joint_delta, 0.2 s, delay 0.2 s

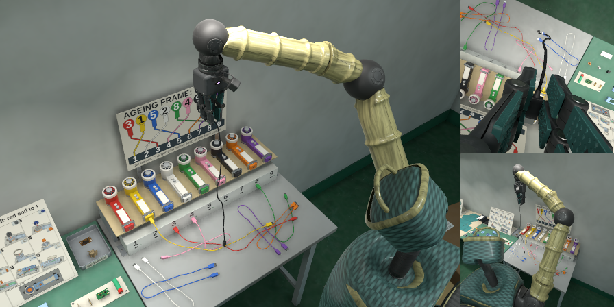R joints 142 13 79 70 137 108 -115, 643 72 759, 1 0 -100, 10 99 0, 15. Torso joints 668. Camera -10 711 1464, 49 -54 -68, -73 -69 2

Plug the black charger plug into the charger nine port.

R500500500500500500500485
